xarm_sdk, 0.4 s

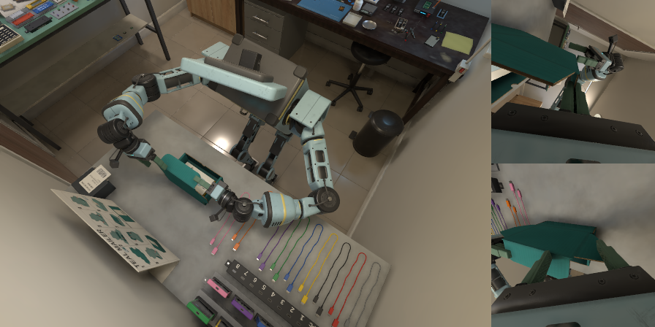R 600 -117 1041, -11 38 -92, 28 -88 -39, 86. L 547 61 1050, 6 -100 0, 17 1 99, 2. Base. Camera 702 416 1883, -34 -27 -90, -61 79 -1
right.set_servo_cartesian([600.4, -116.6, 1041.0, -156.8, -0.7, 17.2])
right.set_gripper_position(662)
left.set_servo_cartesian([546.6, 60.6, 1049.9, 90.1, 9.8, 3.4])
left.set_gripper_position(15)
base.move(0.0, 0.0, 0.0)

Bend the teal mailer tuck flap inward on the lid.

right.set_servo_cartesian([601.8, -116.5, 1028.1, -157.2, -0.5, 17.2])
right.set_gripper_position(657)
left.set_servo_cartesian([548.4, 60.5, 1046.4, 90.3, 10.4, 3.4])
left.set_gripper_position(0)
base.move(-0.1, 0.1, 0.0)
